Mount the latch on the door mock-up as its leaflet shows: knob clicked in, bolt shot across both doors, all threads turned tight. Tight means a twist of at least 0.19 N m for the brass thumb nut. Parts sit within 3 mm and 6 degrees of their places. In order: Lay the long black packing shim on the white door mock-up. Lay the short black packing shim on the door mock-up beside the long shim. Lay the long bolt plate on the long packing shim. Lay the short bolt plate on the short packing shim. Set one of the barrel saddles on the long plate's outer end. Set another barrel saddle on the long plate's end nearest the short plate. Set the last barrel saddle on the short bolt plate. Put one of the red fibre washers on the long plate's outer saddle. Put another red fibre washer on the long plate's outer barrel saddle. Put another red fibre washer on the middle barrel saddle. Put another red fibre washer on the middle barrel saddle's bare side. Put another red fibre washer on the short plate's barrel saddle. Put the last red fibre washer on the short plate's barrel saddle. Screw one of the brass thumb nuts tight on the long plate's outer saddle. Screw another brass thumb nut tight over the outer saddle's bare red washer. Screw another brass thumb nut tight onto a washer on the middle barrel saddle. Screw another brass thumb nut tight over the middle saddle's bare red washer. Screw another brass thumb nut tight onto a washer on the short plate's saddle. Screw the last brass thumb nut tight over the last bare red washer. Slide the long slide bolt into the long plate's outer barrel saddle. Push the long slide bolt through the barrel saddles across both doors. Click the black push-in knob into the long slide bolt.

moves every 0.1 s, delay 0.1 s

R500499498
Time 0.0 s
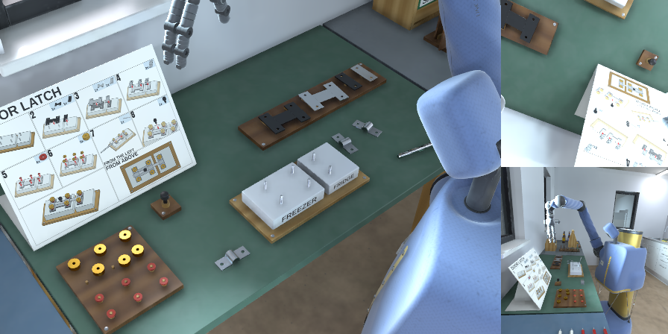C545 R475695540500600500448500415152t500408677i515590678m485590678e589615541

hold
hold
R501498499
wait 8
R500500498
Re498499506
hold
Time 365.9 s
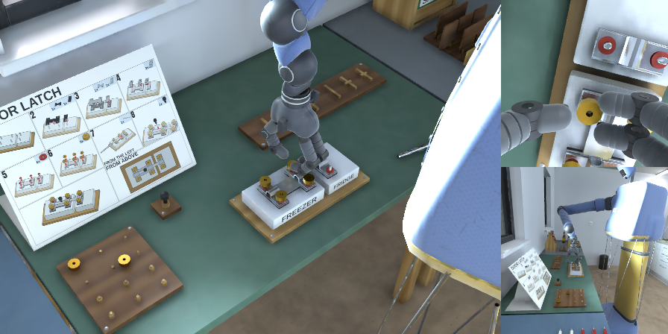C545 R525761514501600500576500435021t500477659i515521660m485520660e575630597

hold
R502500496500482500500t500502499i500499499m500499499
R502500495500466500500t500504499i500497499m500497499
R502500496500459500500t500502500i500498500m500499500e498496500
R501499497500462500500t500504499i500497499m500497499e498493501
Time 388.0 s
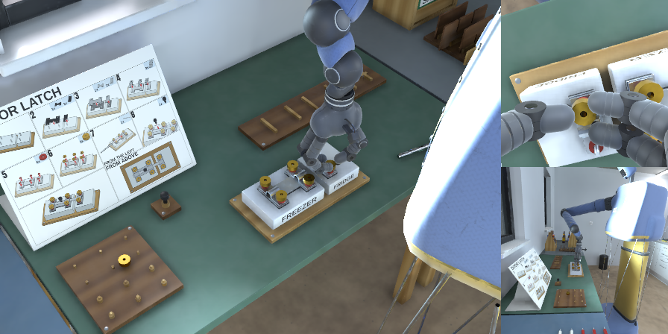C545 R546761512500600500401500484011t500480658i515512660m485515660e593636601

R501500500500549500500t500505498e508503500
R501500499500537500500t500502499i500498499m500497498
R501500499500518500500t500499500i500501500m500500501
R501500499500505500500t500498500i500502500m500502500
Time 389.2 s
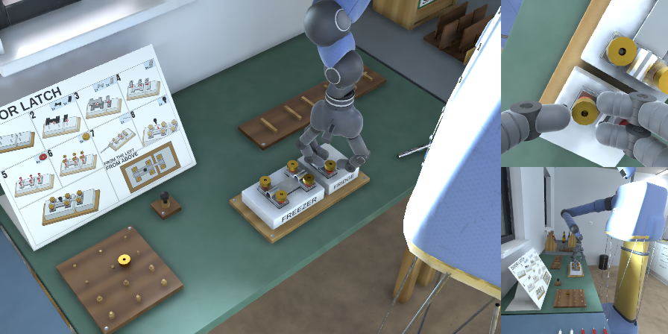C545 R547761512500600500410500543022t500476658i515521660m485521660e595637601

R500498499
hold
hold
R501499498501481500500
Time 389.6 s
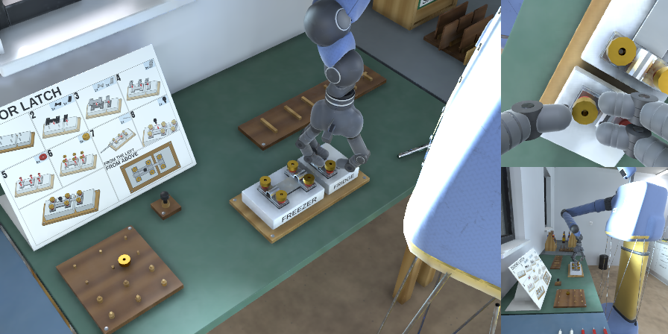C545 R547761512500600500410500543022t500477658i515521660m485521660e595637601

R501499498501461500500e499496501
R500499499500452500500
R500498499500452500500
R501499499500452500500e502494502
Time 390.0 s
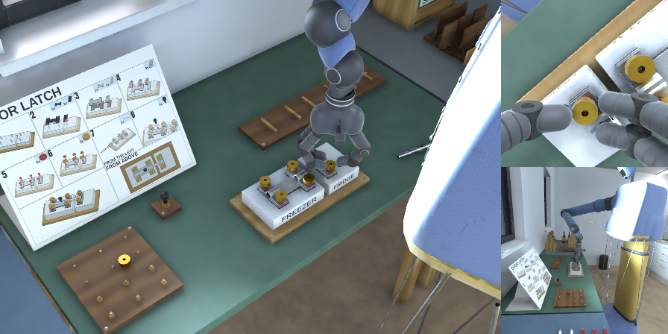C545 R547761513500600500400500490022t500477658i515521660m485521660e594636601

R500499498500451500500
R500499498500451500500
R501499499501452500500e501496502
R501499499501452501500
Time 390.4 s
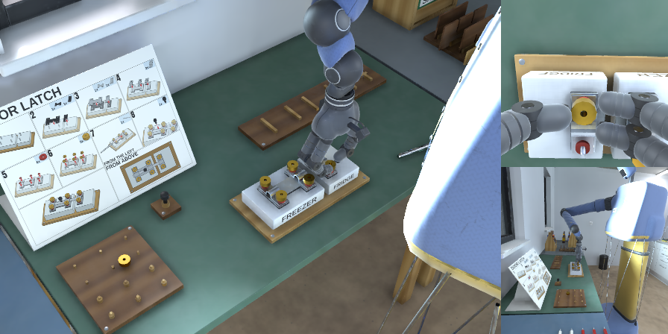C545 R547761512500600500431500428022t500477658i515521660m485521660e592634601

R500498499500451500500
R500498499500451500500e501494501
R500499499500452500500
R500499498500452500500
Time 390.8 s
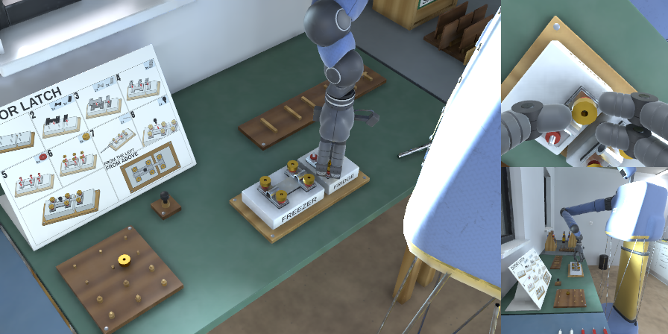C545 R547761513500600500495500400022t500477658i515521660m485521660e591633601

R500499498501451500500e499495502
R500498499501452501500
R500498499500452500500
R501499498500452500500e501495501
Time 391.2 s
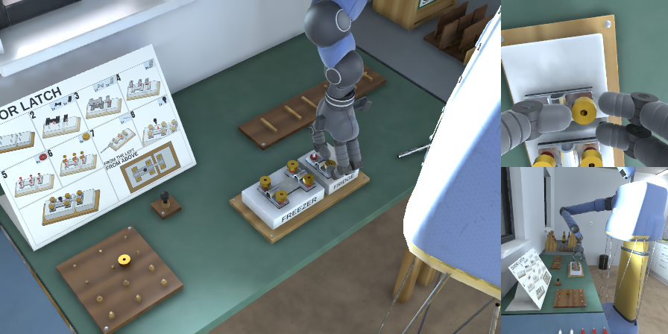C545 R547761513500600500561500421022t500477658i515521660m485521660e590631601

R501499498500451500500
R500499498500451500500
R500499499500452500500e500493501
R500499499501452501500
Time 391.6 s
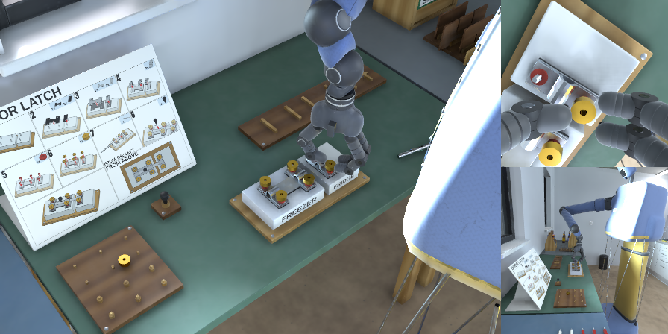C545 R547761512500600500598500480022t500477658i515521660m485521660e588629601

R500498499501451501500
R501499498500452500500
R501499498500452500500e500494501
R500499499500451500500
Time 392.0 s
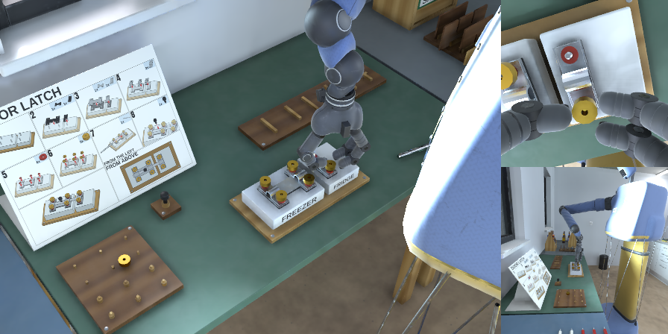C545 R547761512500600500587500549022t500477658i515521660m485521660e586627601

R500498499500451500500
R500498499500452500500e501495500
R501499498501452500500t500501500i500499500m500499500
R500499498501452500500t500503499i500498499m500497499e498494501
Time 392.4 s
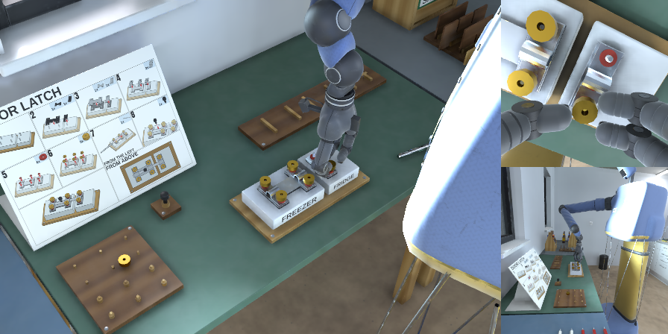C545 R547761513500600500535500594022t500477658i515521660m485521660e584625601

R500499498500451500500t500501500i500499500m500499500
R500499499500452500500t500502499i500498499m500498499e502495502
R501499499500453500500t500503500i500497500m500497500
R500498499500468500500t500504500i500495500m500495500e502495502
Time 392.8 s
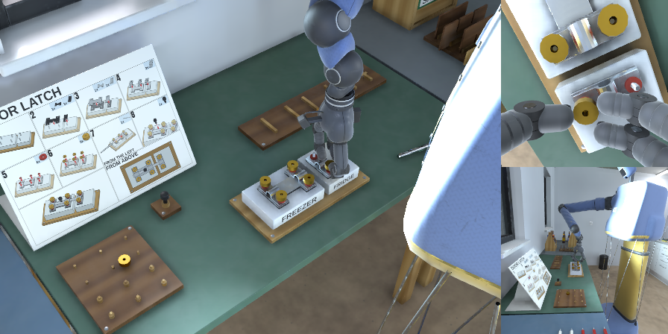C545 R547761512500600500465500594018t500479658i515520660m485520660e582623601

R500498499500486500500
Rt500499500i500495500m500495500
R500499499500501500500i500495500m500499500
R500499499500516500500t500501499i500499499m500499499
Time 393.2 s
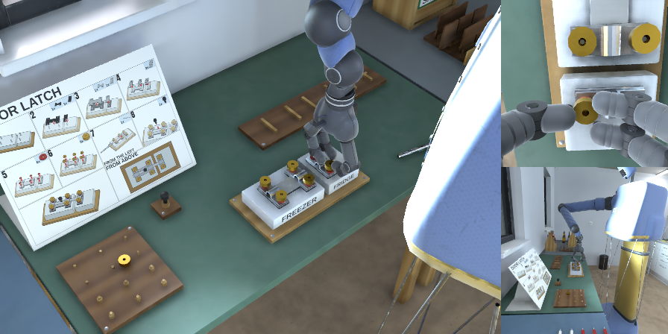C545 R547761512500600500446500584013t500480659i515515660m485515660e582622601

R501499498500535500500t500504498i500499498m500498498e507503502
R501499498500546500500t500506498i500498498m500496498
R501499498500549500500t500505498
R501499499500549500500t500505498i500496499m500495498e509505501
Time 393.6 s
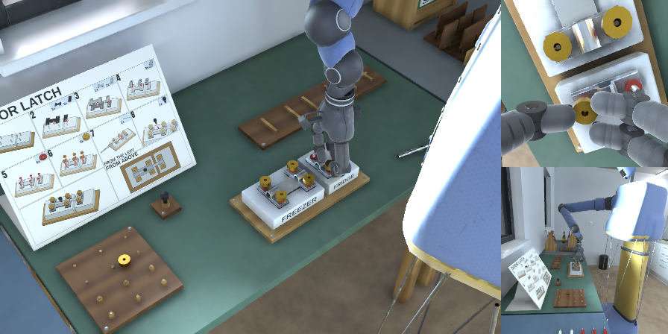C545 R546761512500600500494500600012t500481658i515515659m485516660e584624601

R501499499500549500500
R501499499500548500500
R501499498500548500500i500496498e508505501
R501499498500549500500
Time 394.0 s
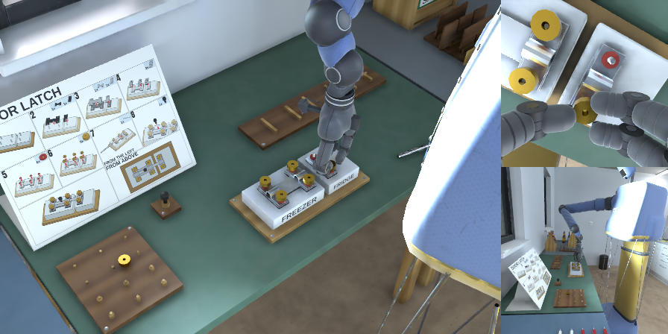C545 R546761513500600500561500580012t500481659i515515660m485515660e586626601

R501499498500549500500e506503501
R501499498500549500500
R501499498500549499500
R501499498500549499500e507505501
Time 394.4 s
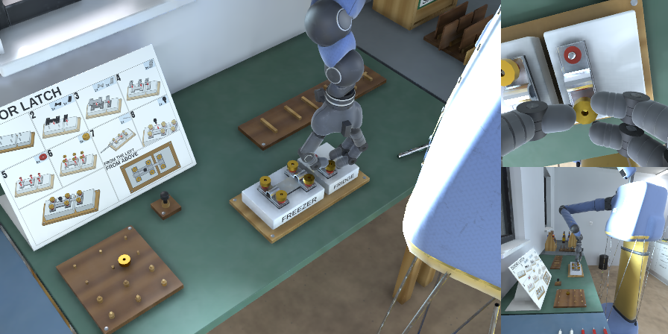C545 R546761513499600500598501520011t500481659i515514660m485515660e587628601

R501499498500548500500
R501499498500548500500e508504501
R501499498500549500500
R501499498500549500500e506502501
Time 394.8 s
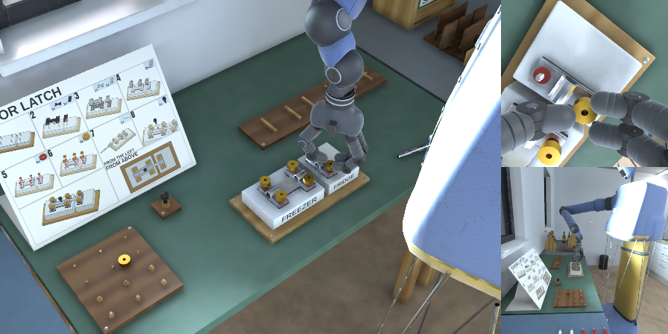C545 R547761513500600500587500452011t500481659i515514660m485515660e589630601

R501499498500549500500
R500499498500548500500
R500499498500549500500e508506501
R500499498499549500500
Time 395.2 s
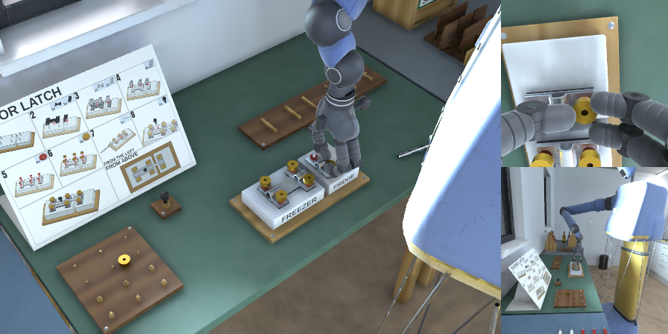C545 R547761513500600500534500406011t500481659i515514660m485515660e590632601

R500499498499549500500e509503501
R500499498500548500500
R500499498500548500500e506502501
R500499498500549500500
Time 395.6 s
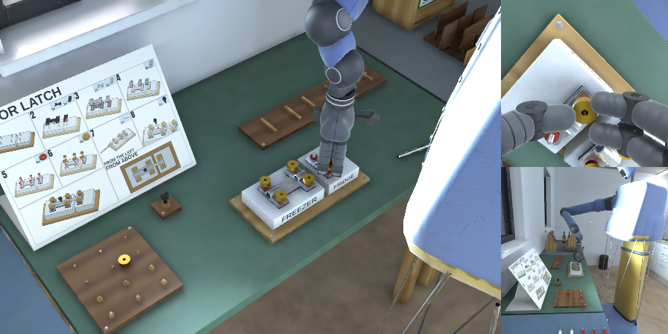C545 R547761513500600500464500407011t500481659i515514660m485515660e592634601

R500499498500549500500
R500499498499548500500e509503501
R500499498499548500500
R500499498500549500500
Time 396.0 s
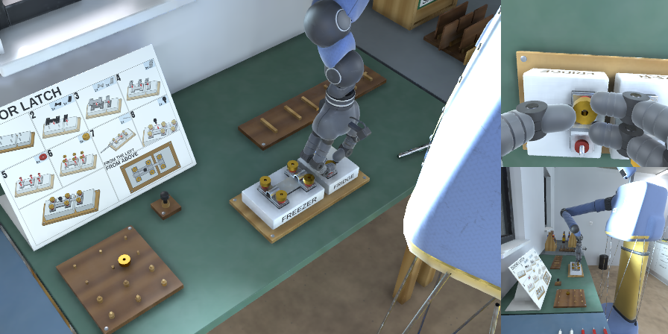C545 R547761512500600500412500452011t500481659i515514660m485515660e593635601

R500499499500549500500e508504500
R500499499500549500500
R500499499500549500500i500497499e507502501
R501499499500537500500t500503499i500499500m500498499
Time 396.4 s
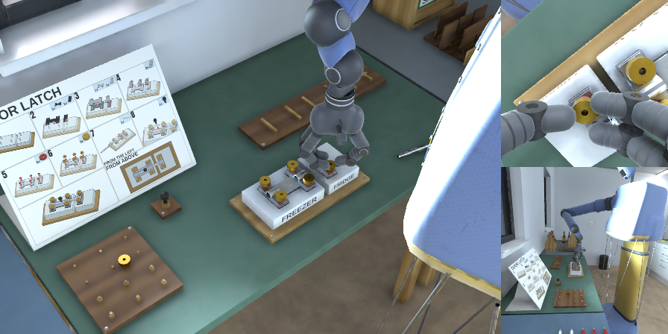C545 R547761512500600500402500522011t500481659i515514660m485515660e594637601

R501499499500517500500t500499500i500501500m500501500
R501499499500504500500t500498500i500502500m500502500
Rt500496500i500503500m500503500
Rt500495500i500504500m500504500
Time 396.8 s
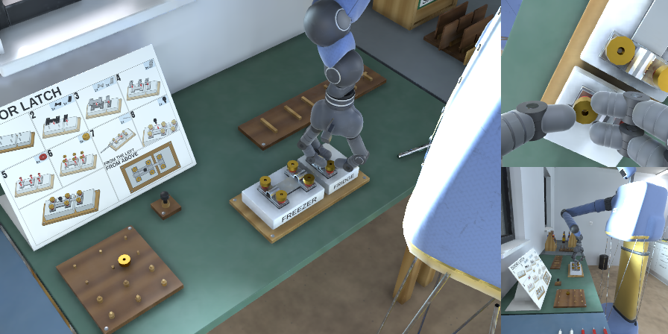C545 R547761512500600500411500545014t500480659i515516660m485516660e595637601

R500499498t500498500i500505500m500505500
Rm500503500
R500499498500488500500
R500498499500469500500
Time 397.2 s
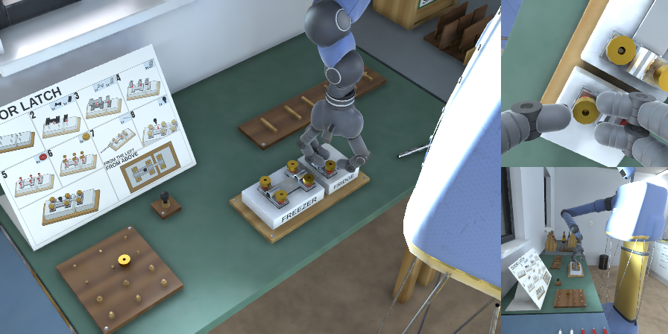C545 R547761512500600500410500543021t500477659i515520660m485521660e595638601

R500498499501455500500e500496501
R500499499501451501500
R500499498500451500500e500494501
R501499498500452500500
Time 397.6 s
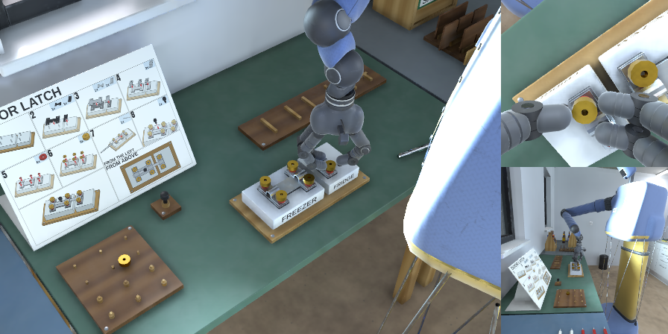C545 R547761513500600500402500481021t500477659i515521660m485521660e594636601

R500498498500452500500e500493502
R501499499500451500500
R500499499501451500500
R500499499501452500500e500495502
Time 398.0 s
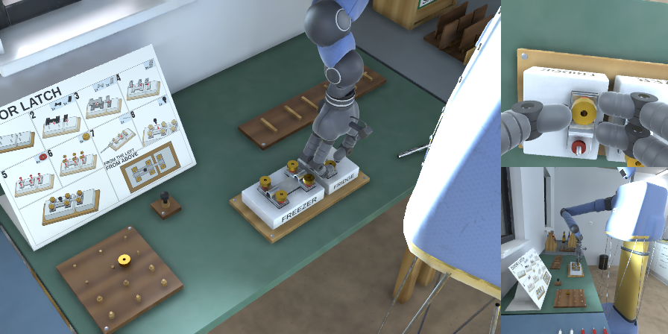C545 R547761512500600500438500421021t500477659i515521660m485521660e592634601

R500499499500451500500
R500498499500451500500
R501499498500452500500e501496501
R501499498500452500500
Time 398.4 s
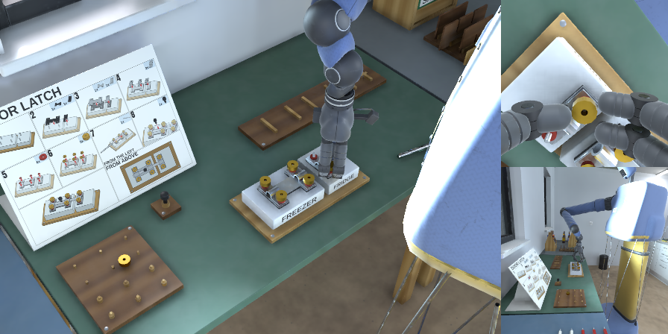C545 R547761512500600500505500400021t500477659i515521660m485521660e591633601

R500499499500451500500e500494501
R500498499501451501500
R500498499501452501500e500494501
R501499498500452500500
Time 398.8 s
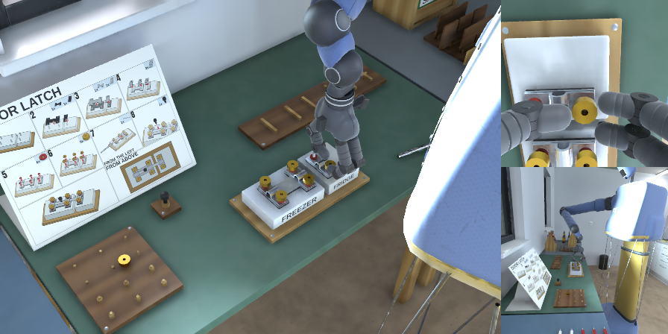C545 R547761513500600500569500427021t500477659i515521660m485521660e589631601

R500499498500451500500
R500499499500451500500e501495501
R500499499500451500500
R500498499500452500500e500493501
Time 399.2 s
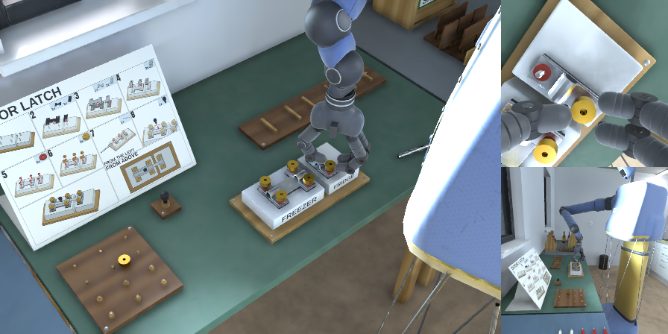C545 R547761513500600500600500491021t500477659i515521660m485521660e588629601

R501499498500452500500
R500499498500451501500
R501499498501452501500e500495501
R501498499501452500500
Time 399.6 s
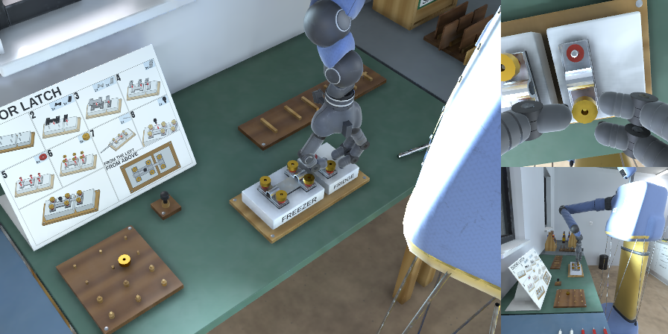C545 R547761512500600500582500558021t500477659i515521660m485521660e586627601

R500498499500451500500
R500499499500451500500t500502500m500499500e501494501
R501499499500451500500i500499500
R500499498500452500500
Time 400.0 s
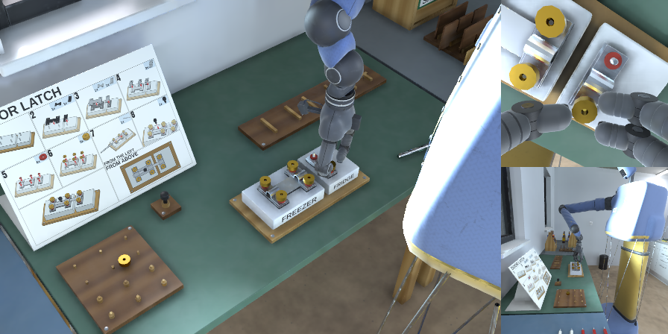C545 R547761512500600500524500597020t500478659i515521660m485520660e584624601

R500499498500451500500e500495501
R500498499501451500500i500499500
R500498499501460500500t500504500i500495500m500495500
R500499498500479500500
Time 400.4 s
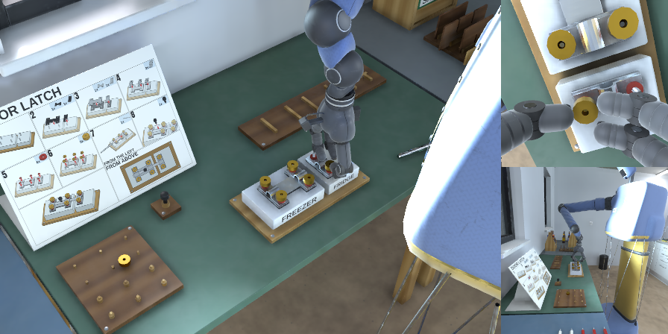C545 R547761513500600500456500590018t500479659i515520660m485520660e581623600

Rt500504500i500495500m500495500
Rt500499500i500495500m500495500
R501499499500509500500t500500499i500499499m500499499
R501499499500527500500t500503498i500498499m500498498e507501502
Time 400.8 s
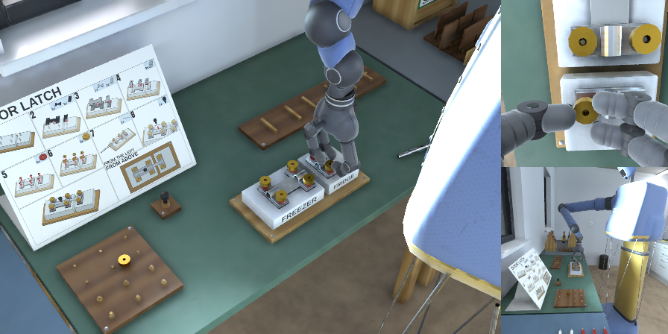C545 R547761512500600500447500585013t500480659i515515661m485516661e582623601

R501499498500542500500t500505497i500497498m500497497
R501499498500548500500t500505497i500496498m500496498
R501499499500549500500t500506497i500495498m500495498e509504502
R501499499500549500500
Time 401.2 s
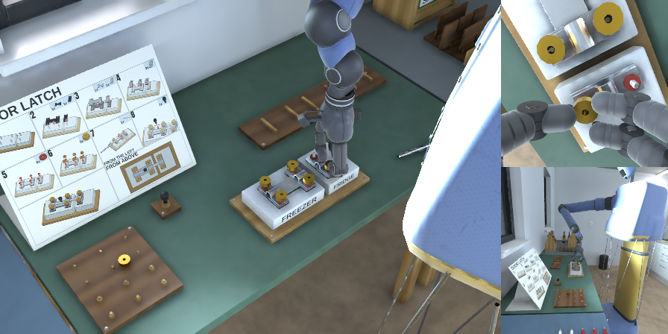C545 R547761512500600500504500600012t500481658i515515660m485515660e584625601

R501499499500549500500
R501499499500549500500e510505502
R501499498500549500500
R501499498500549500500e507504501
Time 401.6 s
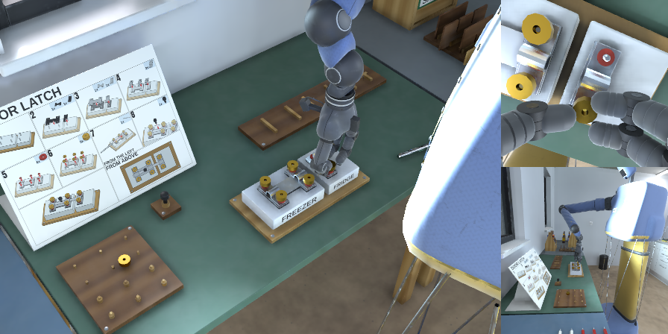C545 R547761512500600500568500573011t500481659i515515660m485515660e586627601

R501499498500549500500
R501499498500548499500
R501499498500549499500e506504501
R501499498500549500500
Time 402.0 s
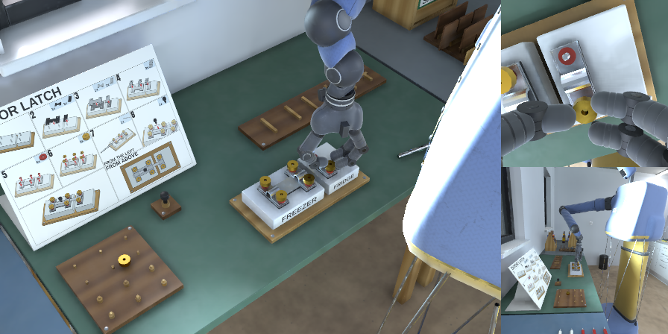C545 R546761513500600500599500510011t500481659i515515660m485515660e587629601

R501499498500548500500
R501499498500548500500e508505501
R501499498500549500500
R501499498500549500500e507503501
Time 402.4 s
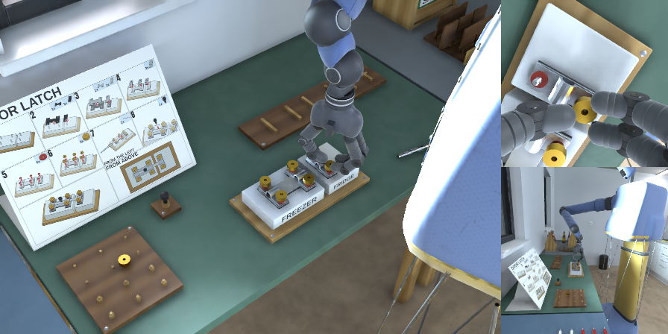C545 R546761513500600500582500443011t500481659i515515660m485515660e589631601

R501499498500549500500
R501499498500548500500e507503501
R501499498500549500500
R501499498500548500500e507504501
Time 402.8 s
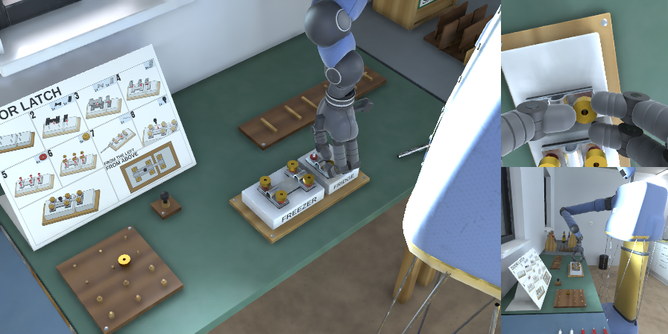C545 R547761513500600500525500403011t500481659i515515660m485515660e591632601

R501499498499549500500
R501499498499549500500e508503500
R501499498500548500500
R501499498500548500500
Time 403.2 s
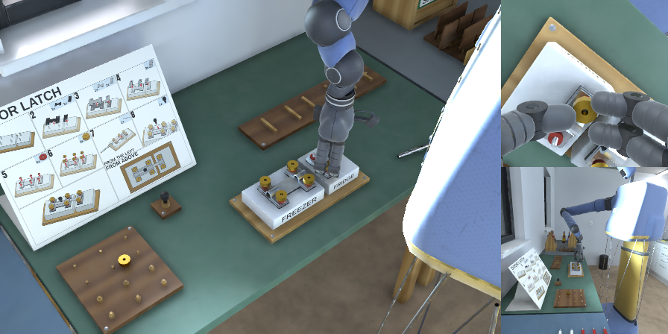C545 R547761513500600500455500411011t500481659i515515660m485515660e592634601

R501499498500549500500e508504501
R501499498500549500500
R500499498500549500500e507503501
R500499498499548500500
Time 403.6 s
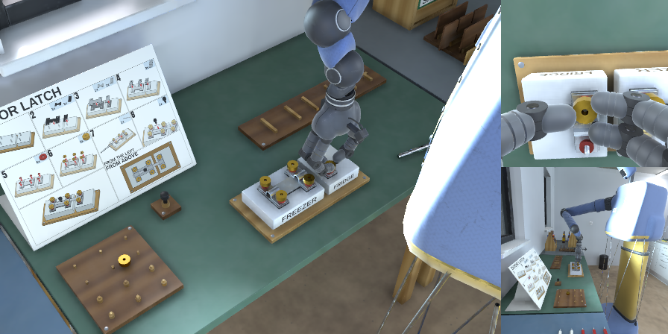C545 R547761513500600500408500462011t500481659i515515660m485515660e593636601

R500499498499549500500e508503500
R501499498500549500500
R500499498500543500500t500504498i500497498m500497499
R500499498500525500500t500501500i500499500m500499500
